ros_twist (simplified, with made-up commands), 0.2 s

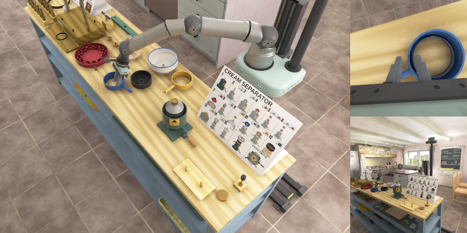R 703 -437 871, 37 -7 -93, -18 -98 0, 25. Base. Camera 1159 660 2049, -38 -47 -80, -78 62 0

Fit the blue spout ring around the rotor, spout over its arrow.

twist: {linear: {x: -0.001, y: 0.000, z: -0.002}, angular: {x: 0.01, y: 0.02, z: 0.01}}
gripper: {position: 0.025}
cmd_vel: {linear: {x: 0.000, y: 0.000}, angular: {z: 0.00}}
